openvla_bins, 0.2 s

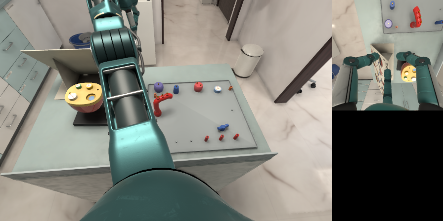R -141 -299 606, 3 56 83, -48 74 -48, 48, tips 0 -32 152, 28 16 152, -28 16 152. Base. Head -5 54. Camera 1506, 0 -58 -81

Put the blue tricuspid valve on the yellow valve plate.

170 123 140 131 129 132 82 128 128 128 128 128 128 128 128 128 128 128 128 128 128
